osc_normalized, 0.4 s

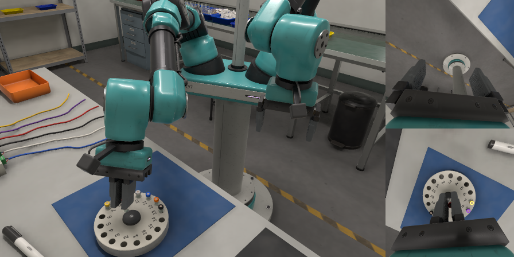R 897 -8 81, 40 7 -92, 17 -99 0, 10. L 654 257 162, 0 0 -100, 0 -100 0, 94. Camera 1232 265 500, -79 -30 -53, -36 93 0

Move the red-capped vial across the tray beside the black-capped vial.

[-0.107, 0.347, -0.051, 0.000, 0.000, 0.000, 0.84, 0.000, 0.000, 0.000, 0.000, 0.000, 0.000, -1.00]
